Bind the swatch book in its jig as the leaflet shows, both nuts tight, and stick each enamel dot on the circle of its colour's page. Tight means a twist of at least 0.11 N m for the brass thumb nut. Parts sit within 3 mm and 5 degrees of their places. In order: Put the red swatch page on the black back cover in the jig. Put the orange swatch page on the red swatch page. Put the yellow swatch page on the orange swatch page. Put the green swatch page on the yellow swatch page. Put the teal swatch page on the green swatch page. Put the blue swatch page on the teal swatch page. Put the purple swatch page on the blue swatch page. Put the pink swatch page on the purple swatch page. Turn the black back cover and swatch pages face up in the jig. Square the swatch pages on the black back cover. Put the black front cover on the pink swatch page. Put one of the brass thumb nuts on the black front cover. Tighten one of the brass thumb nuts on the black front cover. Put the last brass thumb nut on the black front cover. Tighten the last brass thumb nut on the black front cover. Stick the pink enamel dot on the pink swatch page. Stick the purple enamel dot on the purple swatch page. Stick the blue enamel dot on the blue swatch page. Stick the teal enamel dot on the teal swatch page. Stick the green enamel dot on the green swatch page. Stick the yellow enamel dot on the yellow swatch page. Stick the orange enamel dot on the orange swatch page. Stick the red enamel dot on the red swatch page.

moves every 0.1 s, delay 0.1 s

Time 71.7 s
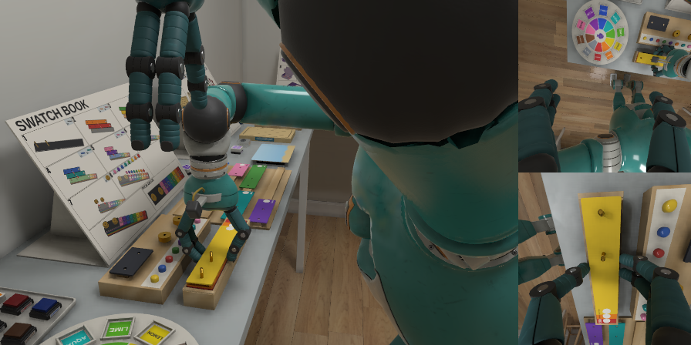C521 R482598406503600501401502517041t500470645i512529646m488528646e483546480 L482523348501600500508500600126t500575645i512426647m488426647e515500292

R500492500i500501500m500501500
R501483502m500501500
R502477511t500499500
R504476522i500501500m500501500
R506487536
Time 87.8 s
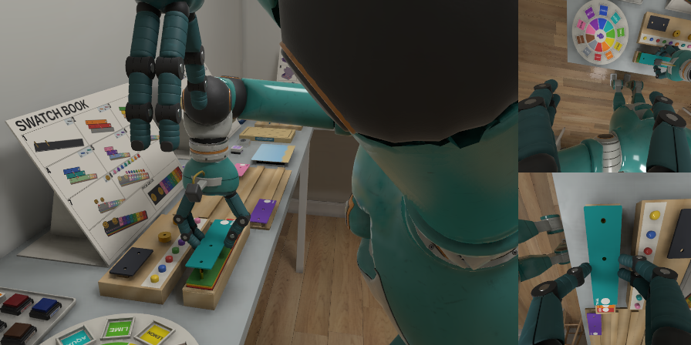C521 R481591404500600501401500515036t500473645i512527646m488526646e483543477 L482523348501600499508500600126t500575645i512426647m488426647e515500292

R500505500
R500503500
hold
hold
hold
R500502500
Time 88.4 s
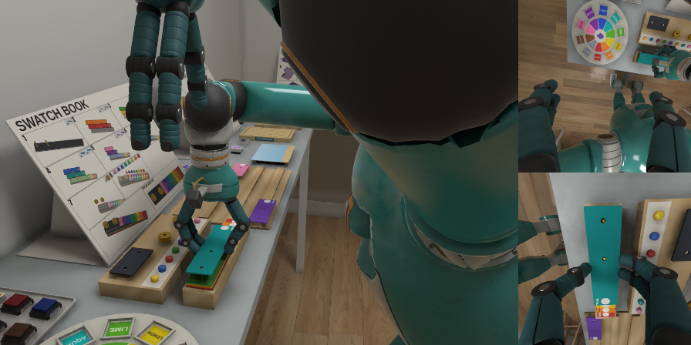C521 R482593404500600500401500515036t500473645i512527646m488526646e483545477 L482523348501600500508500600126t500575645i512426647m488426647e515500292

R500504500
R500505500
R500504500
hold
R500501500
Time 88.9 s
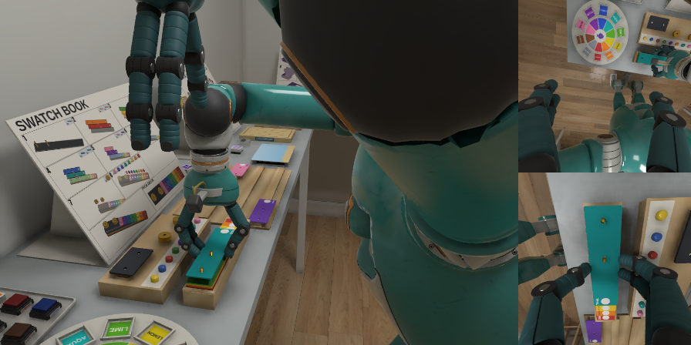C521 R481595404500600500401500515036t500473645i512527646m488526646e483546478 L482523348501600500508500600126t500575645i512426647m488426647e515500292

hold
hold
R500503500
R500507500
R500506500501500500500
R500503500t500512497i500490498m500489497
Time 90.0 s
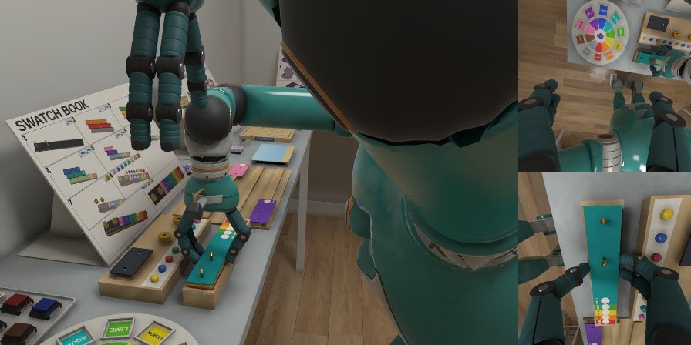C521 R481597404500600501401500515040t500471645i512528646m488528646e483547477 L482523348501600500508500600126t500575645i512426647m488426647e515500292

R500499500
R500492500e500493500
R500483502e501486503
R499478512
R498477524t500499500m500501500
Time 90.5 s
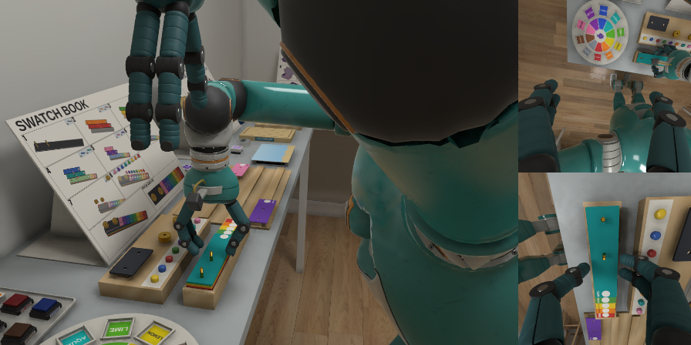C521 R481592405500600501401500515042t500470645i512529646m488529646e483544478 L482523348501600500508500600126t500575645i512426647m488426647e515500292

R497488538i500501500
R496499547m500502500
R496504551500501500500t500499500
R496504551
R496505551
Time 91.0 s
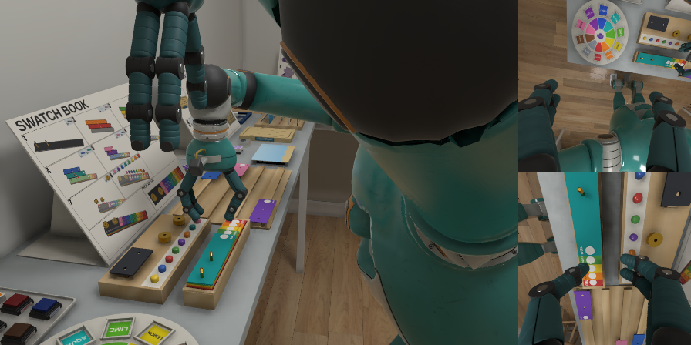C521 R479589428500600501401500516044t500469645i512530646m488530646e489543498 L482523348501600500508500600126t500575645i512426647m488426647e515500292

R496505551
R496505551
R496504551
R496504552500501500500
R495504551e538493530
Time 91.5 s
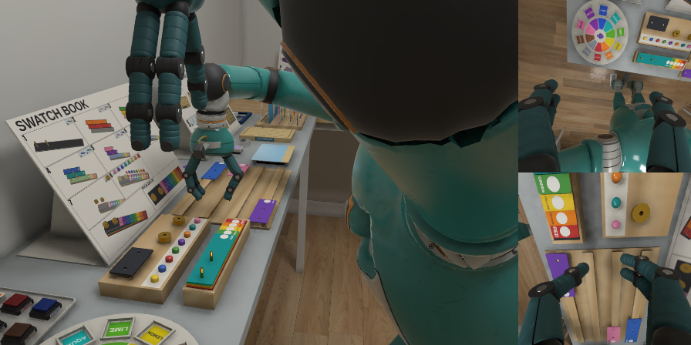C521 R476591457500600501401500516044t500469645i512530646m488531646e506544521 L482523348501600500508500600126t500575645i512426647m488426647e515500292

R495504551e535490524
R496504550500500499500
R496504551
R496505551
R496504551
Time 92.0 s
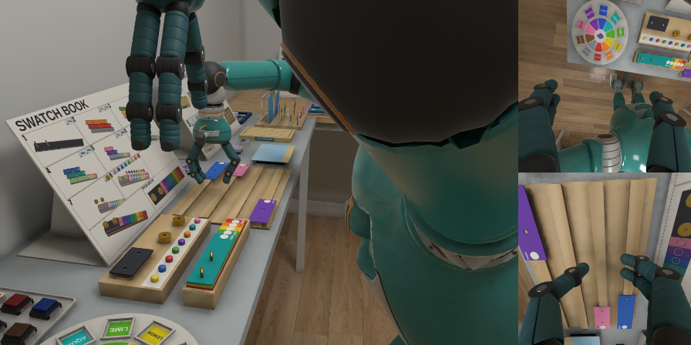C521 R473593482501600500401501517044t500469645i512530646m488531646e525540534 L482523348501600500508500600126t500575645i512426647m488426647e515500292

R496504550500501501500
R496504551
R496504551
R496504547
R496504543
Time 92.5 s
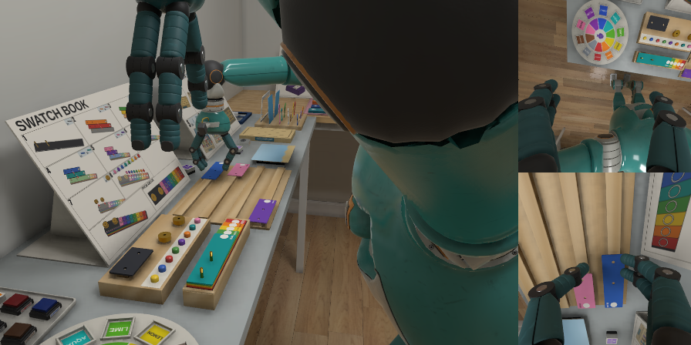C521 R469596513500600500402500518044t500469645i512530646m488531646e539537539 L482523348501600500508500600126t500575645i512426647m488426647e515500292

R497503533
R498502520500500500500
R499501510
hold
hold
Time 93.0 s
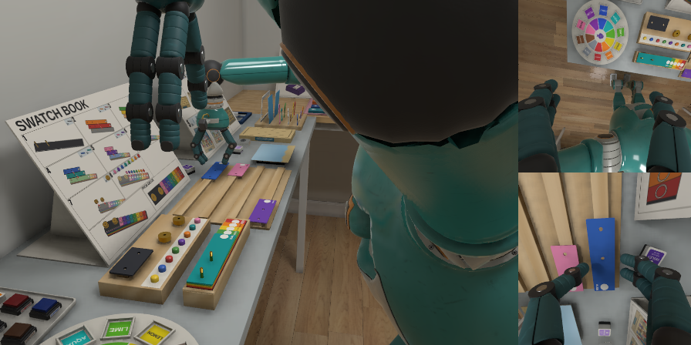C521 R468597526500600500402500518044t500469645i512530646m488531646e541537540 L482523348501600500508500600126t500575645i512426647m488426647e515500292

hold
R501504500
R502509501
R503513501
R502514501500501500500
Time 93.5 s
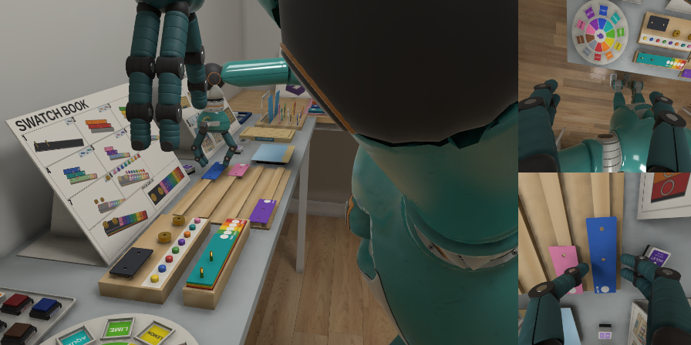C521 R468600526500600500402500518044t500469645i512530646m488531646e541537540 L482523348501600500508500600126t500575645i512426647m488426647e515500292

R501512501
R500509500
hold
R500502500
Rt500503501i500497501m500497501
Rt500504501i500496501m500496501
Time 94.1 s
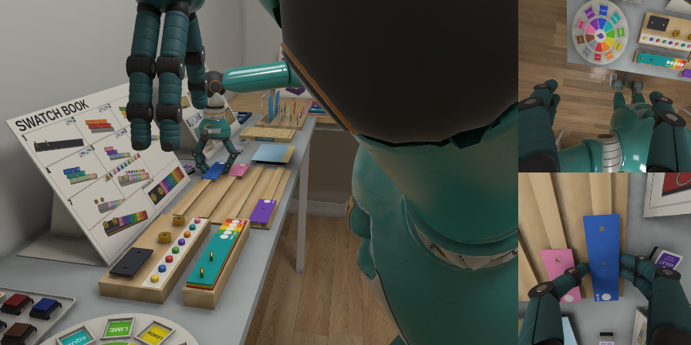C521 R469604526500600500402500519044t500469645i512530646m488530646e542538540 L482523348501600500508500600126t500575645i512426647m488426647e515500292

Ri500496500
Rt500506499i500496499m500496499
Rt500518494i500487496m500486496
Rt500528490i500481494m500478494
R499501500t500524491i500483495m500484495
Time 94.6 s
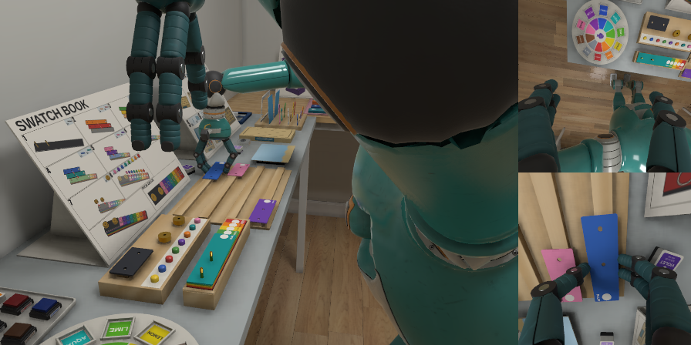C521 R469604526500600500402500519037t500472645i512526646m488526646e542538540 L482523348501600500508500600126t500575645i512426647m488426647e515500292

R499496500t500518495i500487497m500488497
R500489500t500517495m500489497
R500485500t500516496i500488497
R500486500
R500491500
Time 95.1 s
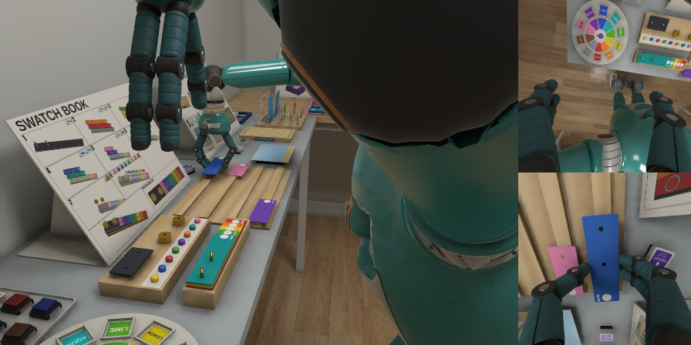C521 R469600526500600500402500519036t500472645i512526646m488526646e542537540 L482523348501600500508500600126t500575645i512426647m488426647e515500292

Rt500515496
Ri500488497m500490498
Rt500514496i500489497
R500499500
R500492498t500513496
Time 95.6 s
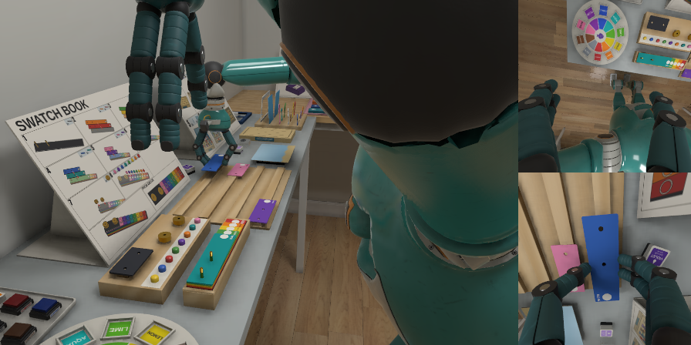C521 R469598526500600500402500519037t500472645i512526646m488527646e542537540 L482523348501600500508500600126t500575645i512426647m488426647e515500292

R501484494
R502481481e498492498
R503483466e495495498
R503489455e491501498
R503497451e486504497
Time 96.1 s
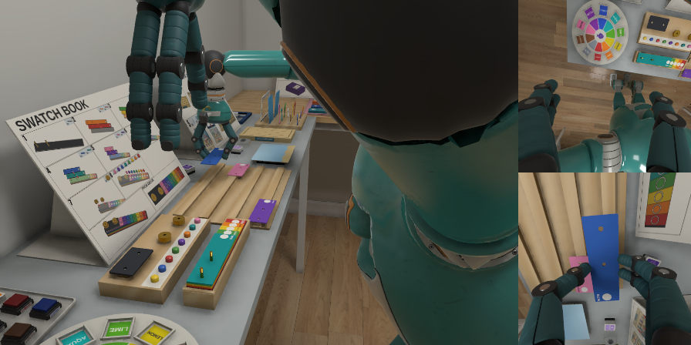C521 R470590515500600500402500519037t500472645i512526646m488527646e541534540 L482523348501600500508500600126t500575645i512426647m488426647e515500292

R503499449
R503499448
R503498449
R503498449
R504499449
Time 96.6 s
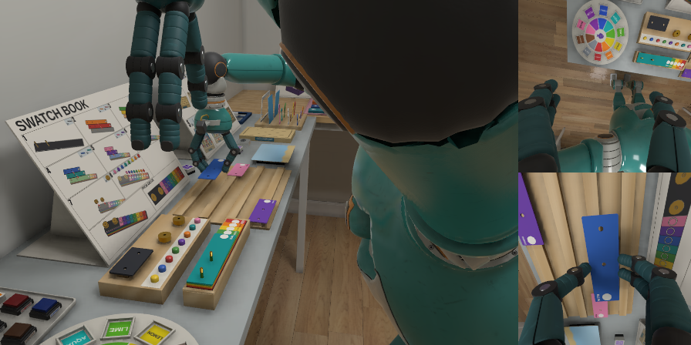C521 R472589490500600500402500519037t500472645i512526646m488527646e530538536 L482523348501600499508500600126t500575645i512426647m488426647e515500292

R504499449e468506483
R503499448e464504479
R503499447500501500500
R503499449
R503498449499500500500
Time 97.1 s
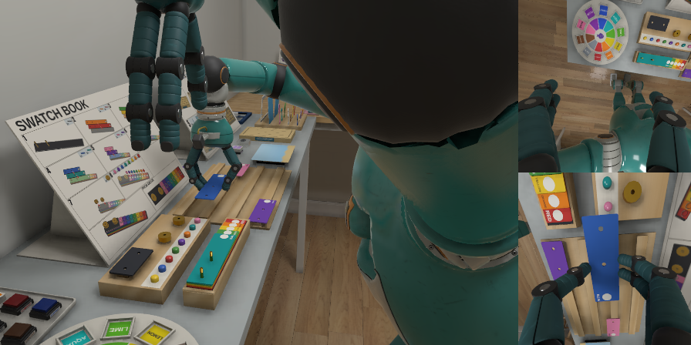C521 R475588458500600500402500520037t500472645i512526646m488527646e511541525 L482523348501600499508500600126t500575645i512426647m488426647e515500292

R504498448
R504499449
R503499449
R503498448
R504498448e477494456
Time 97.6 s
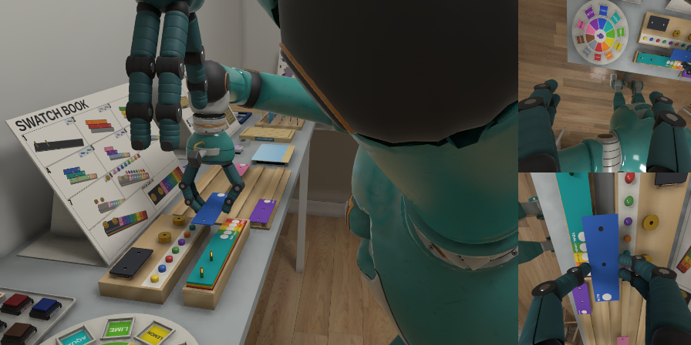C521 R478588432500600500402500520037t500472645i512526646m488527646e493543504 L482523348501600499508500600126t500575645i512426647m488426647e515500292

R504499449
R503500452499501500500
R503502457
R502507473
R501512488
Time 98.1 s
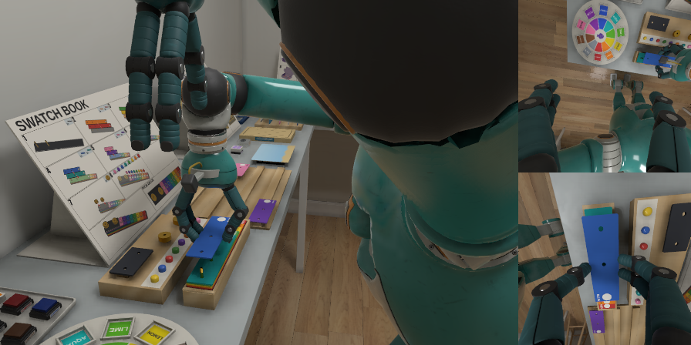C521 R481588404500600499402501520037t500472645i512526646m488527646e483541479 L482523348501600499508500600126t500575645i512426647m488426647e515500292

R500511497
R500508500
R500505500
R500503500
hold
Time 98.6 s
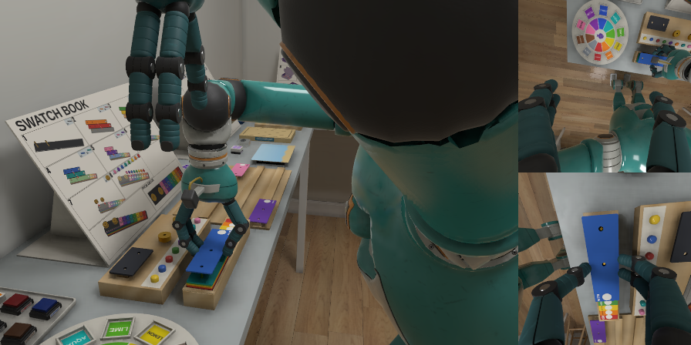C521 R481592402500600499402500520037t500472645i512526646m488527646e482544476 L482523348501600500508500600126t500575645i512426647m488426647e515500292

hold
hold
R500503500501500500500
R499505500
R499505500501500500500
R500503500
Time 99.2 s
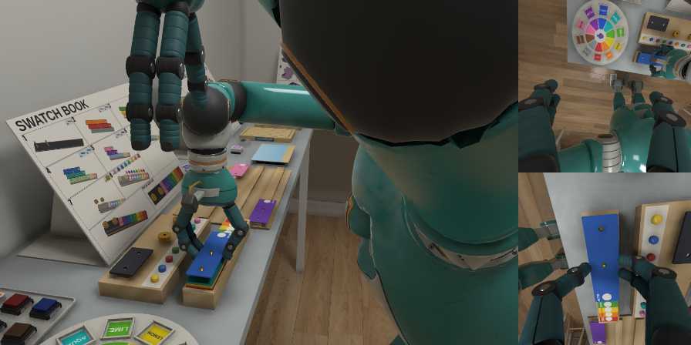C521 R481594402500600500402500520037t500472645i512526646m488527646e482545476 L482523348501600500508500600126t500575645i512426647m488426647e515500292

R500502500
hold
hold
hold
R500502500
R500505500
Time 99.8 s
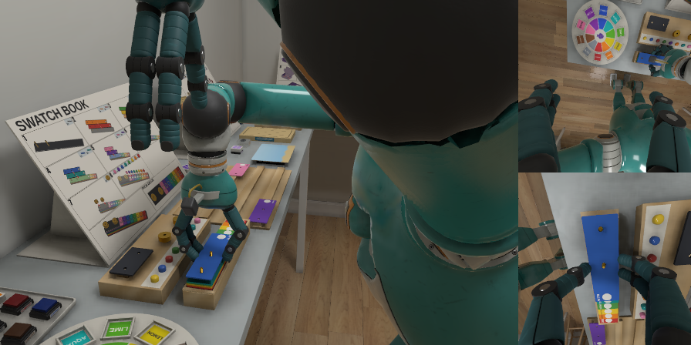C521 R481595402500600500402500520037t500472645i512526646m488527646e482545476 L482523348501600500508500600126t500575645i512426647m488426647e515500292

R500505500
R500503500t500510498i500492498m500493498
R500502500t500503499i500497499m500497499
Rt500499500i500501500m500501500
Rt500498500i500502500m500502500
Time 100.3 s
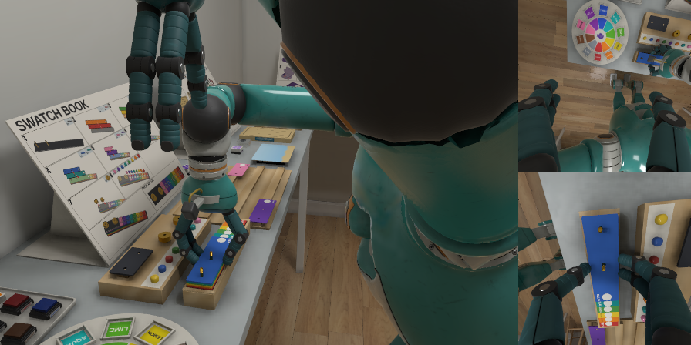C521 R481597402500600500402500520038t500471645i512526646m488527646e482546476 L482523348501600500508500600126t500575645i512426647m488426647e515500292

Rt500498500i500503500m500503500
hold
R500499500m500501500
R501492500i500501500
R501483502
R505480512i500501500m500501500
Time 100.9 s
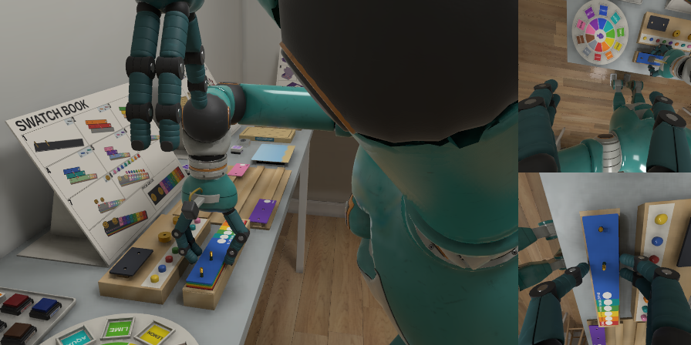C521 R481595402500600500402500520043t500469645i512529646m488530646e482546476 L482523348501600500508500600126t500575645i512426647m488426647e515500292

R509482524t500499500
R514492536
R517503544
R517508547500499500500
R517509547e524502548
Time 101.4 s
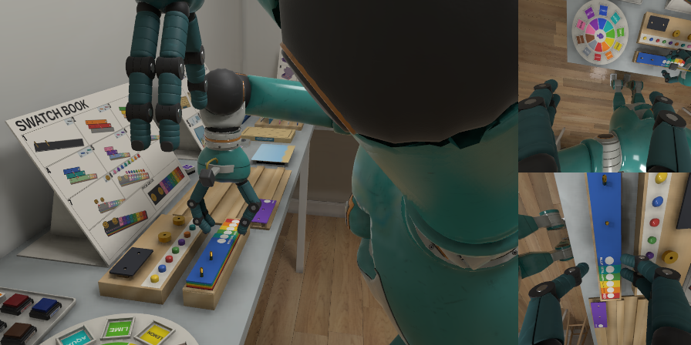C521 R486589417500600500402500520045t500468645i512530646m488531646e486543491 L482523348501600500508500600126t500575645i512426647m488426647e515500292

R518509547
R518508547
R518509547
R518509546501499499500
R517508544
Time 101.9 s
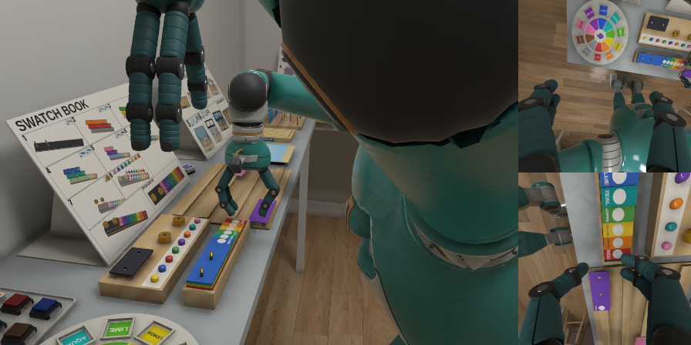C521 R495594443500600499402500519045t500468645i512530646m488531646e503544518 L482523348501600500508500600126t500575645i512426647m488426647e515500292

R515507539
R511505527e530514521
R506503516500499500500e511544507
R503502511e502554499
R502501506e500536498
